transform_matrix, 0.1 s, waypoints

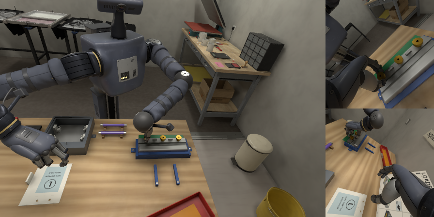R 327 -463 200, 0 0 -100, 80 60 0, 62, tips 15 8 125, 24 86 125, 6 86 125, -10 40 66, -22 39 60. L 382 -97 67, 0 -1 -100, 62 -78 1, 19, tips 16 -30 124, 24 -64 125, 6 -65 125, -10 -43 56, -22 -42 51. Base. Camera 733 -495 670, -46 64 -61, 74 66 13
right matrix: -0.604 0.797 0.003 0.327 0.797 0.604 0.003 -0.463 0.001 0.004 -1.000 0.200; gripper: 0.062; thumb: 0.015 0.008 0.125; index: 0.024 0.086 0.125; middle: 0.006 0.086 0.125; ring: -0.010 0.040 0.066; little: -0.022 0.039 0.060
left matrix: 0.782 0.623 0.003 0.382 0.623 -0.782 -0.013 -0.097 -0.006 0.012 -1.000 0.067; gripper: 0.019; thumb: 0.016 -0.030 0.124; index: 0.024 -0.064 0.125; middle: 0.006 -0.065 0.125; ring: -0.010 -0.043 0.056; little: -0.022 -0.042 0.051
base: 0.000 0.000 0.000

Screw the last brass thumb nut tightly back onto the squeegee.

right matrix: -0.599 0.801 0.000 0.327 0.801 0.599 -0.002 -0.463 -0.002 -0.001 -1.000 0.200; gripper: 0.064; ring: -0.010 0.040 0.065; little: -0.021 0.039 0.060
left matrix: 0.920 0.392 0.000 0.379 0.392 -0.920 0.002 -0.097 0.001 -0.001 -1.000 0.067; gripper: 0.005; thumb: 0.013 -0.043 0.120; index: 0.023 -0.061 0.124; middle: 0.006 -0.058 0.122; little: -0.021 -0.041 0.051
